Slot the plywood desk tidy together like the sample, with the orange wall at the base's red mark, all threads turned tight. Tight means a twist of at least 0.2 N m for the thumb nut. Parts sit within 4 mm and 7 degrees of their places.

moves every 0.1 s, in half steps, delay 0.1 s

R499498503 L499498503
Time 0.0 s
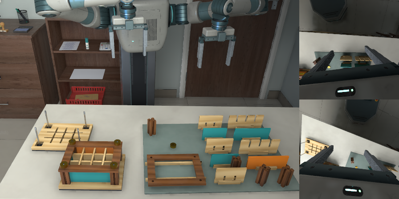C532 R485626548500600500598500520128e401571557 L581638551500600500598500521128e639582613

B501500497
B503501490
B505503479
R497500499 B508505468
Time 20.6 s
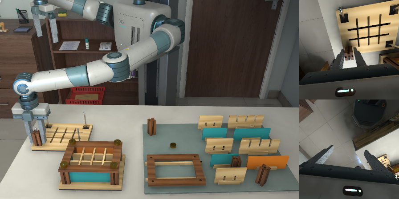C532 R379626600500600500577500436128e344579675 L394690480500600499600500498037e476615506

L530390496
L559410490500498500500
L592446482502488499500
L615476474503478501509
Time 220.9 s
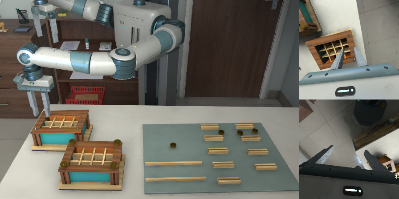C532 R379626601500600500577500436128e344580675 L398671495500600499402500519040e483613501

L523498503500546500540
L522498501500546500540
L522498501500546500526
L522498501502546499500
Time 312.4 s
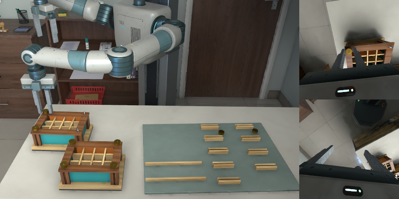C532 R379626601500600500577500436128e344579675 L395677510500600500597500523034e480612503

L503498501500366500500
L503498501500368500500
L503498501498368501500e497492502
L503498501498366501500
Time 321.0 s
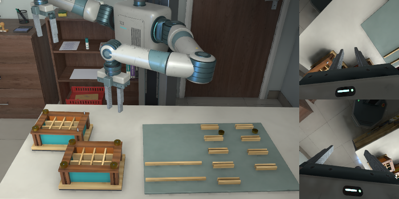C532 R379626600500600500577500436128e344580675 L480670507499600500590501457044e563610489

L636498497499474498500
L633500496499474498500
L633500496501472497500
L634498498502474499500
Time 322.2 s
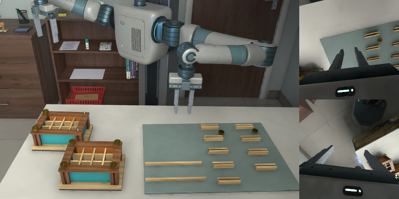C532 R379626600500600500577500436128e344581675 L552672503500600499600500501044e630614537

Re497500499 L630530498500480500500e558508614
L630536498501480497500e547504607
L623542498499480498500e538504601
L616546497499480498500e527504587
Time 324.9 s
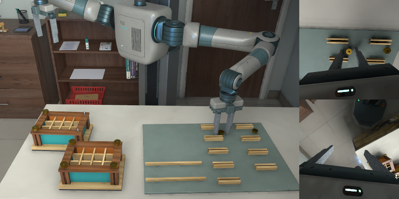C532 R379626600500600500577500436128e344581674 L588697502500600500598500521044e642617566

L499498503500500500460
L498498501500500500490
L501498502500500500490
L501496502500500500490
hold
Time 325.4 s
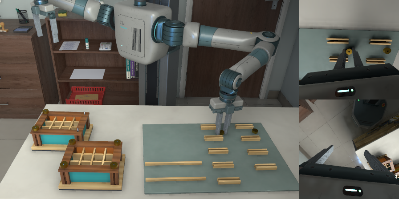C532 R379626600500600500577500436128e344581674 L588697502500600500598500521025e642616566

hold
L499498503
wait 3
L498472501
L488446500e501498497
L457432496e493498469
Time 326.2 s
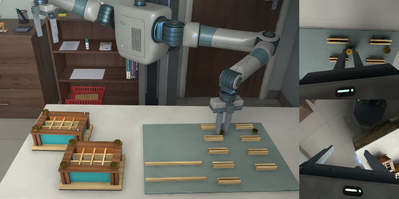C532 R379626600500600500577500436128e344581674 L587694502500600500598500521025e642616566

Re501496502 L421436490e481500434
L390452485500492500500e469496404
L375466483500482500500e455498384
L370478483500472500500
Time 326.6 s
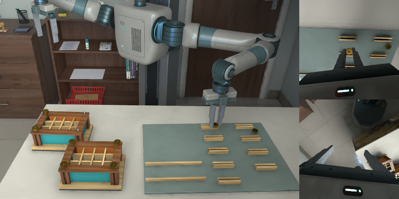C532 R379626600500600500577500436128e344580674 L574685500501600500597499524025e637616552

L370478483499466503500
L370480483499462503500
L369480484499460503500
L369480481500458500500
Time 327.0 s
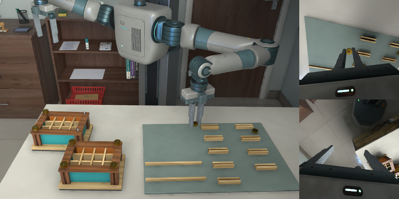C532 R379626600500600500577500436128e344580674 L551682496501600500590500543025e625614530

L370480483500456500500
L373480484498456501500
L376480484499454503500
L378480485499454503500e392488416
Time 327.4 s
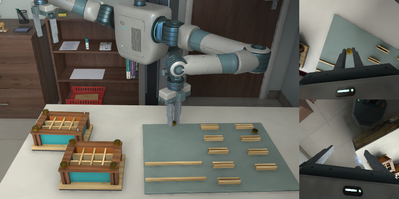C532 R379626600500600500577500436128e344580675 L525678493501600500573499568025e607613511

L380480484499454503500e387484422
L377480483498456501500e385482427
L377480483498456501500
L375480483498456501500
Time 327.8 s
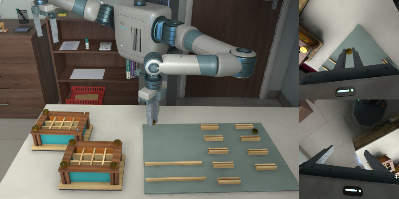C532 R379626600500600500577500436128e344580675 L506675490501600500554499584025e587610498

L375480483498456501500
L372480482498456501500
L370478483498458501500
L370478483499460503500e367480471
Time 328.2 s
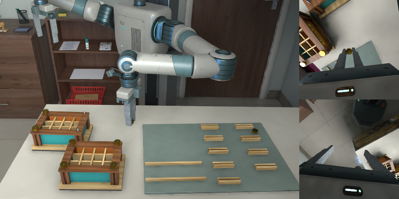C532 R379626600500600500577500436128e344580675 L483672486501600500529500596025e564608489

L370480483499462503500
L372484482498464501500
L370490483498466501500
L372496482498466501500
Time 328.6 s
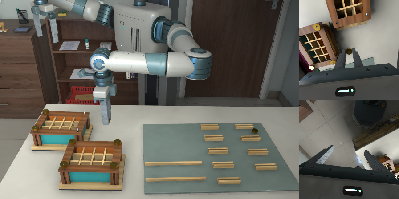C532 R379626600500600500577500436128e344580675 L460669483501600501506499600025e541605486

L379500482498466501500
L402500485498472501500
L431500491498480501500
L464500494
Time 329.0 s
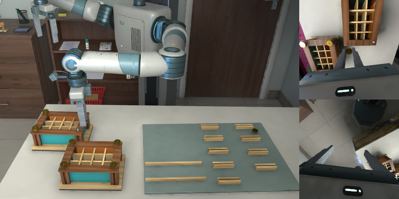C532 R379626601500600500577500436128e344580675 L438669480501600501486499599025e522605487

hold
L499498498499498503500
hold
hold
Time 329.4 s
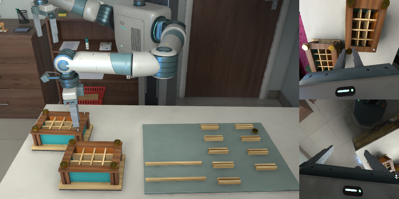C532 R379626601500600500577500436128e344580675 L436669480500600500483500599025e521605488

L503506501
L503512501
L503516501
L503516501
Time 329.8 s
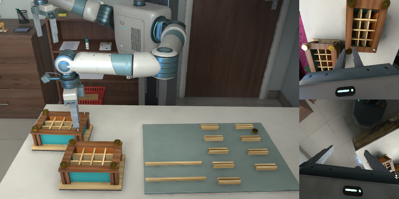C532 R379626601500600500577500436128e344580675 L436671480500600500483500599025e521606487

L503514501
L503510501
L501508502
L501506502
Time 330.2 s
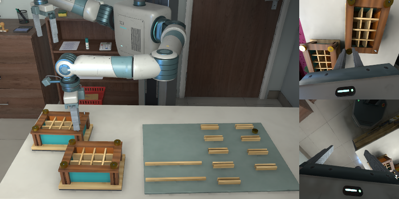C532 R379626601500600500577500436128e344580675 L436674479500600500483500599025e521608487

L501504502
hold
hold
L501492502
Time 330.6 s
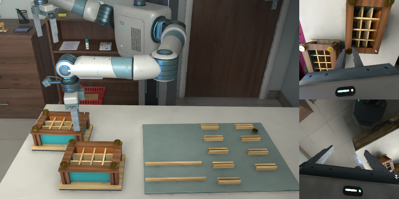C532 R379626601500600500577500436128e344580675 L436675479500600500483500599025e521608487

L503484501
hold
hold
L503502501
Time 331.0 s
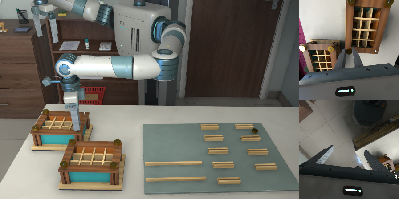C532 R379626601500600500577500436128e344580675 L436673480500600500483500599025e521607487

L503506501
L503508501
L501506502
hold
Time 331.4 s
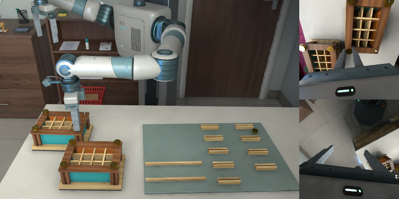C532 R379626601500600500577500436128e344580675 L436674479500600500483500599025e521608487

L501500502
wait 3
L503498501
L504498500
hold
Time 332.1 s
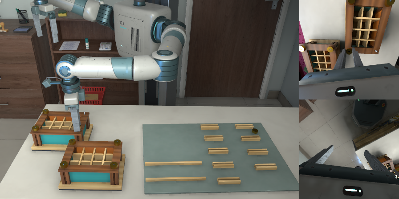C532 R379626601500600500577500436128e344580675 L436675479500600500483500599025e521608487

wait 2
L503500501
hold
L503502501498518501500
L503502501498548501500
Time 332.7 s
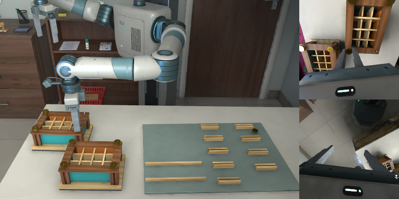C532 R379626601500600500577500436128e344580675 L436675479500600500486500599025e522608487

L504502502498576501500
L504502502500590500500
L504502502500594500500
L503502501502596499500
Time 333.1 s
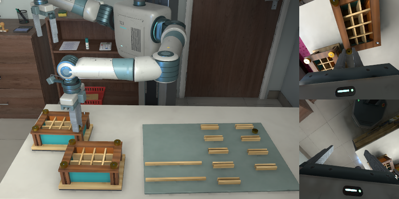C532 R379626601500600500577500436128e344580675 L436675479499600500529501596025e522609487

L503502501500596500500
L503500501500596500500
L503500501500594500500
L503500501500594500500
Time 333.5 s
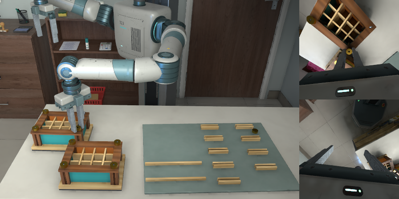C532 R379626601500600500577500436128e344580675 L436676479499600500577500564025e522611487

L503500501500596500500
L503502501499596498500
L503502501499596498500
L503502501500594500500
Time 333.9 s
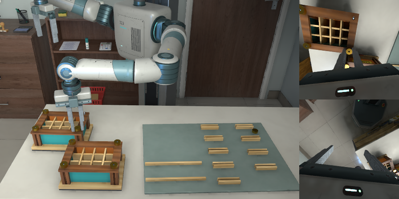C532 R379626601500600500577500436128e344580675 L436676479500600500600500503025e522611487

L503502501500596500500
L503502501500596500500
L503502501500596500500
L503502501500594500500
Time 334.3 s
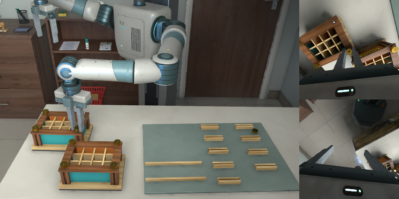C532 R379626601500600500577500436128e344580675 L436676479500600501588501453025e522612487

L503502501500594500500
L503502501500596500500
L503502501500594500500
L503502501500572500500
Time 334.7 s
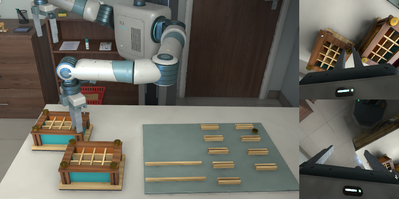C532 R379626601500600500577500436128e344580675 L436676479500600501541501409025e521612487

L503502501500540500500
hold
hold
hold
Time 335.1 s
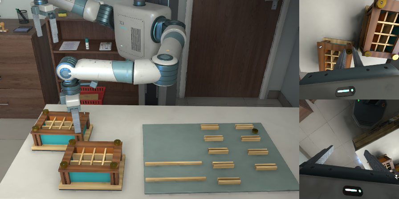C532 R379626601500600500577500436128e344580675 L436676479500600501525501403025e521612487

L503498501
hold
hold
hold
L503498501500500500500
hold
hold
hold
L503498501500500500510
L503498501500500500509
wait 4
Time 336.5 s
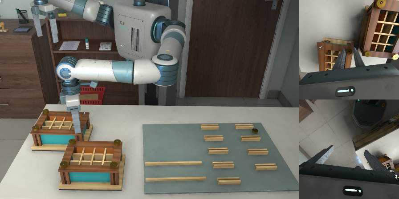C532 R379626601500600500577500436128e344580675 L437676479500600501525501403034e521612487

L501498502500498500500
L501500502500464500500
L501500502497422499500
L504500502497388499500
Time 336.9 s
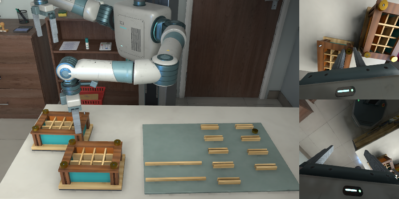C532 R379626601500600500577500436128e344580675 L437676479501600500543500410034e521612487

L504498502497374499500
L504498502500368500500
L503498501500366500500
L503498501500366500500
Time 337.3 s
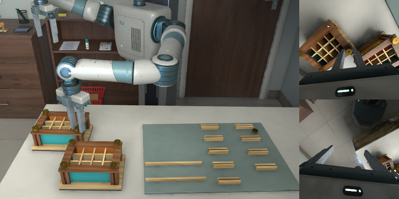C532 R379626601500600500577500436128e344580675 L437676479501600500597499477034e521613487

L503498501500366500500e498496501
L503496501498366501500
L503496501498366501500
L501496502498366501500
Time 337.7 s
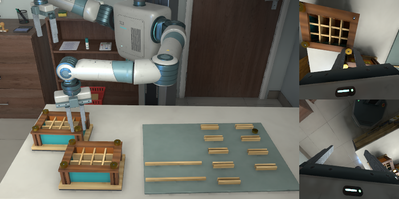C532 R379626601500600500577500436128e344580675 L437676479501600500583499556034e521612487

L501498502500366500500
L501498502500366500500
L501498502500366500500
L501498502500366500500
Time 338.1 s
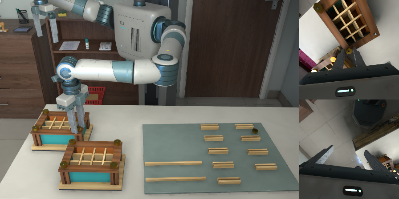C532 R379626601500600500577500436128e344580675 L437676479501600501525499597034e521612487

L503498501500368500500
L503498501500368500500e503496501
L503498501498366501500
L501498502498366501500
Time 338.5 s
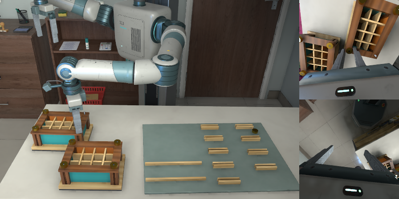C532 R379626601500600500577500436128e344580675 L437676479500600501438500579034e522612487

L501498502500366500500
L501498502500366500500
L503498501500366500500
L503498501500366500500
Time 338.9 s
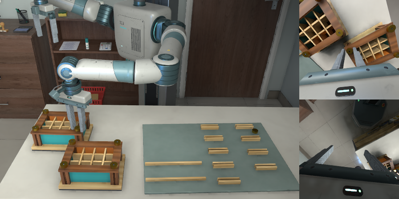C532 R379626601500600500577500436128e344580675 L437676480500600501402500518034e522612487

L503498501500366500500
L501498502500366500500e498496501
L501498502500366500500
L501498502500366500500
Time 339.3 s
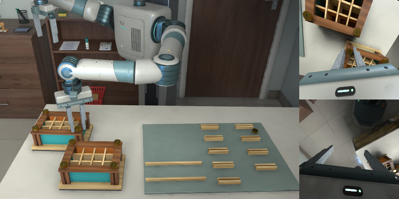C532 R379626601500600500577500436128e344580675 L437676479499600500426500432034e522612487

L503498501500368500500
L503498501500400500500
L503498501500444500500
hold
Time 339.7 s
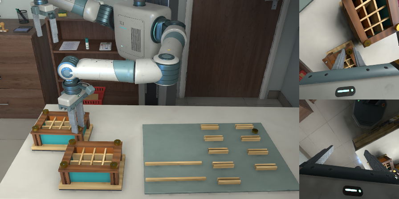C532 R379626601500600500577500436128e344580675 L437676479499600500471500404034e522612487

L501498502500496500466
hold
L501498502
hold
L501498502500502500500
L501498502500532500500
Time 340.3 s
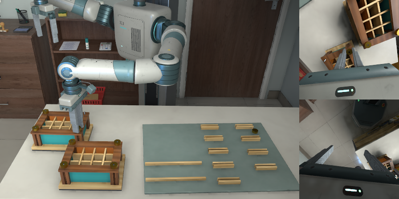C532 R379626600500600500577500436128e344580675 L437676479499600500473500404025e522612487

L501498502500576500500
L501498502500614500500
L502498503500630500500
L502498503500634500500
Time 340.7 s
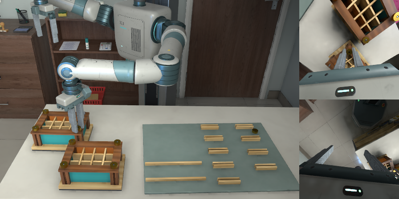C532 R379626600500600500577500436128e344580675 L437676479499600500425499434025e522612487

L502498503500634500500e498498501
L503498505500634500500
L503498505500634500500
L504498507500634500500
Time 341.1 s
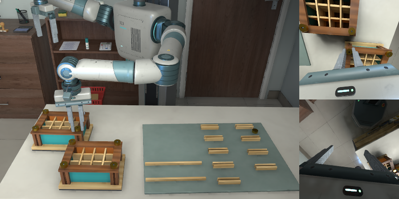C532 R379626600500600500577500436128e344580675 L436676479499600500401499510025e522612487

L506498506502634499500
L506498506502634499500
L508498505502634499500
L508498505501634497500
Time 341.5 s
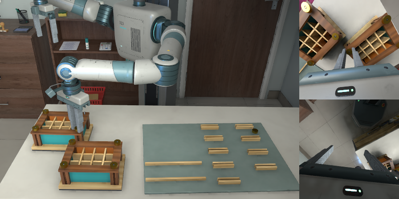C532 R379626601500600500577500436128e344580675 L436676479499600500440499580025e522612487

L509498504501634497500
L509498504501634497500e494498501
L508498502501634497500e494498501
L510498501499634498500
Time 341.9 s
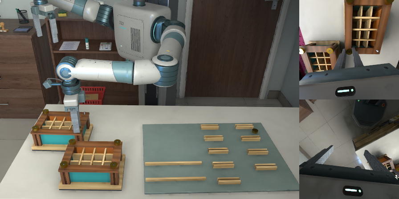C532 R379626601500600500577500436128e344580675 L436676480500600500518500598025e521612487

L510498501499632498500
L509498499499632498500
L509498499499634498500
L508498498499634498500
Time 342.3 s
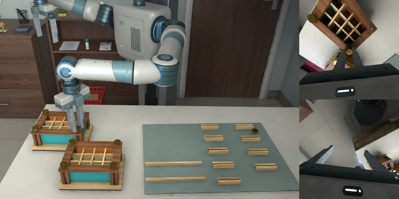C532 R379626601500600500577500436128e344580675 L436676480500600500578500563025e522613487

L508498498499634498500
L508498498499632498500
L507498496499634498500e494494501
L505498497497634499500
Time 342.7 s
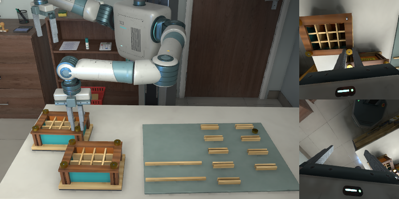C532 R379626601500600500577500436128e344580675 L437676480500600500597500475025e522613487

L505498497497634499500
L505498497498632501500
L503498498500632500500
L503498498497600499500
